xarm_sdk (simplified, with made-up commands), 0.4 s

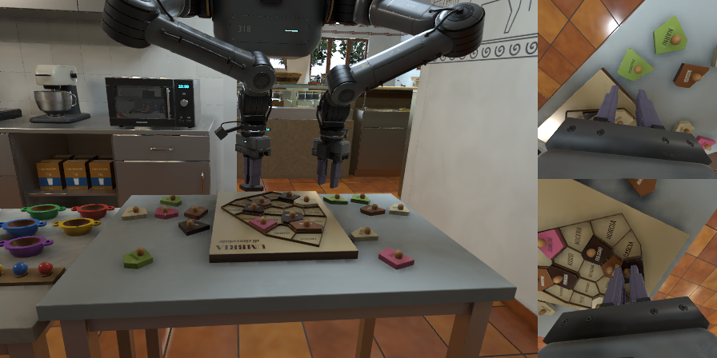R 252 -53 85, 0 0 -100, -85 -53 0, 14. L 217 167 68, 0 0 -100, 77 64 0, 33. Base. Camera 1106 -99 349, -95 10 -29, 10 99 3
right.set_servo_cartesian([252.3, -52.8, 85.2, 180.0, 0.0, -57.7])
right.set_gripper_position(125)
left.set_servo_cartesian([216.9, 167.1, 68.5, -179.8, 0.2, 129.9])
left.set_gripper_position(295)
base.move(0.0, 0.0, 0.0)

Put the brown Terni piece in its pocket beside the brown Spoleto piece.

right.set_servo_cartesian([238.0, -32.2, 67.0, 180.0, 0.0, -58.5])
right.set_gripper_position(90)
left.set_servo_cartesian([204.4, 203.7, 52.6, -179.8, 0.1, 129.9])
